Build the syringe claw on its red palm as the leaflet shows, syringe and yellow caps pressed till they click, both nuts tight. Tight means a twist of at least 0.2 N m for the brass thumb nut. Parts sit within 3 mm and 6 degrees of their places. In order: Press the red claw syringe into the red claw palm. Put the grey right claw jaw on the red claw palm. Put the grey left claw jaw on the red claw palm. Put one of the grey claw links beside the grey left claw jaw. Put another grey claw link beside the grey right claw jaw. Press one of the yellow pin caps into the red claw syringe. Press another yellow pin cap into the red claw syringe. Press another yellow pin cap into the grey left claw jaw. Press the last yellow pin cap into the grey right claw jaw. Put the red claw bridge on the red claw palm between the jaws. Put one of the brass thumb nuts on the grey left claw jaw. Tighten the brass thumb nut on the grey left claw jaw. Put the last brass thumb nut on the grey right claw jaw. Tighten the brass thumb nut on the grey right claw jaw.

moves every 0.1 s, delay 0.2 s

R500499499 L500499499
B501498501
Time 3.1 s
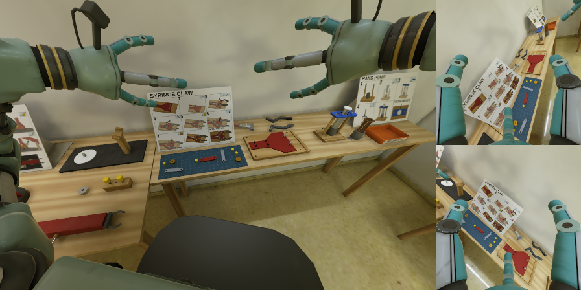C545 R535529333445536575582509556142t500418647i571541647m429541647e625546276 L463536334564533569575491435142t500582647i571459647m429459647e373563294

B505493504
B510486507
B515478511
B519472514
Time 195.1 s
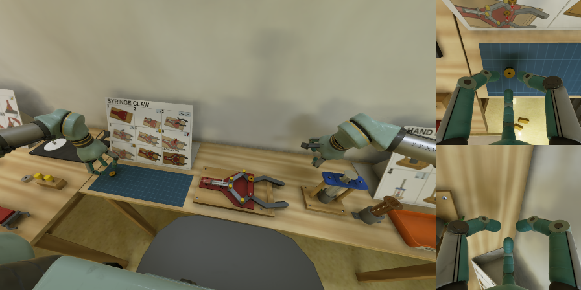C545 R601619347515589542554457572029t500478633i519511632m481511633e632556265 L376635341500600500594500534036t500526646i522487647m478488646e362555275

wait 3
L502498499
hold
L502498499
hold
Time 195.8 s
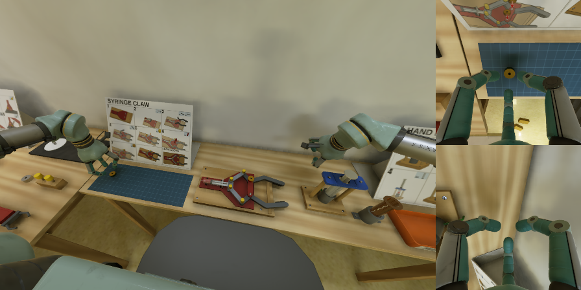C545 R601619347515589542554457572029t500478633i519511632m481511633e632556265 L376635341500600500594500534036t500526646i522487647m478488646e362555275

hold
L501509497500499500500
L502518496
L501522496
L501519497
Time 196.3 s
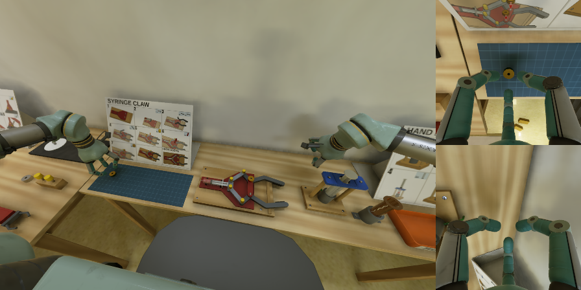C545 R601619347515589542554457572029t500478633i519511632m481511633e632556265 L376637341500600500594500535036t500526646i522487647m478488646e362556275

L500513498
L501507499
L501502499
hold
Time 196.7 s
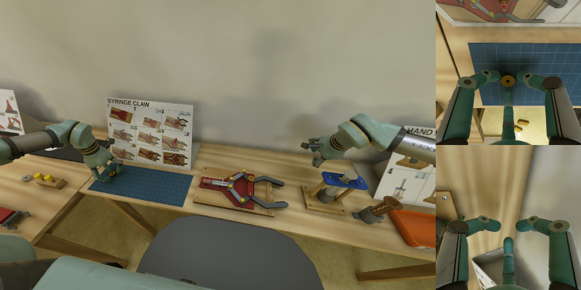C545 R601619347515589542554457572029t500478633i519511632m481511633e632556265 L377645340500600500594500535036t500526646i522487647m478487646e363557277

hold
Lt500496500i496502500m503501500
Li495503500m504502500
Lt500496500
Lt500496500i495503499m504502500
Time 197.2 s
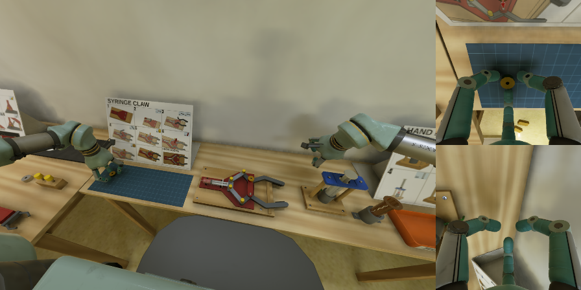C545 R601619347515589542554457572029t500478633i519511632m481511633e632556265 L377645340500600500594500535033t500524646i521488647m479488646e363557277

Lt500500501i498501499m501500500
Lt500496499i493504497m505503498
Lt500491496i488507494m512507494
Lt500486493i482510490m517510490
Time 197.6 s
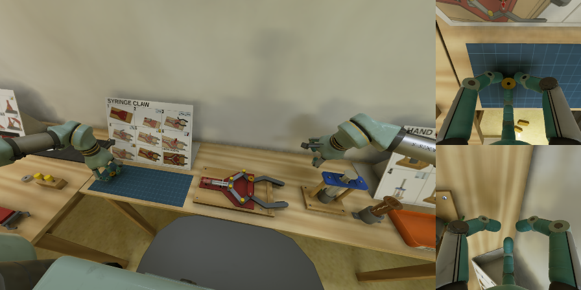C545 R601619347515589542554457572029t500478633i519511632m481511633e632556265 L377645340500600500594500535024t500521647i517490646m482490646e363557277

L500496499t500489495i486508493m514508493
L501485499500499500500
L505474498501498501500m514508493
L520471495505492501500t500489495i486507492m515508492
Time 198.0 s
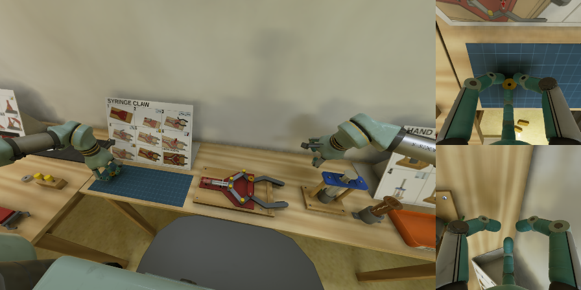C545 R601619347515589542554457572029t500478633i519511632m481511633e632556265 L377645340500600500594500535019t500518645i514492645m484491645e363557276

L535476492508487501500
L545481489510483501500i485508492m516509492
L548484489510482500500
L548486489511481499500t500488495i484508491m516509491
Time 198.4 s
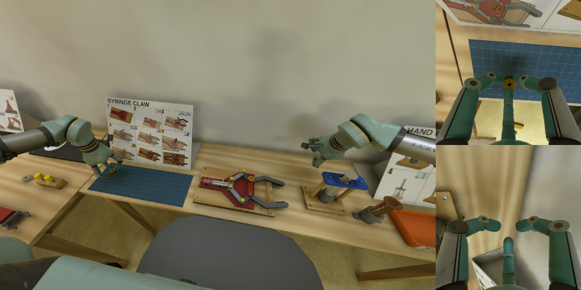C545 R601619347515589542554457572029t500478633i519511632m481511633e633556265 L385636339499600507589498546019t500518645i514492645m484491645e361556271

L545487490510482498500
L530491493507488499500m517509491
L514494496t500487494m518510490
Li483509490
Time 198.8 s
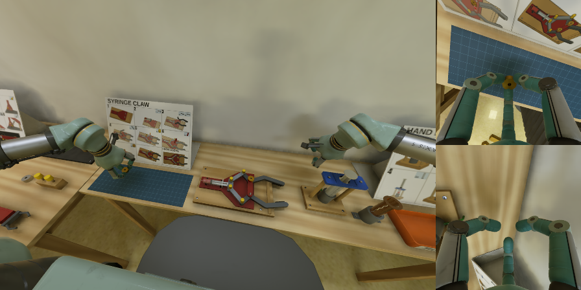C545 R601619347515589542554457572029t500478633i519511632m481511633e632556265 L402631336496598520576490564019t500518646i514492645m484491646e361556272

hold
hold
hold
L517494496504493499500
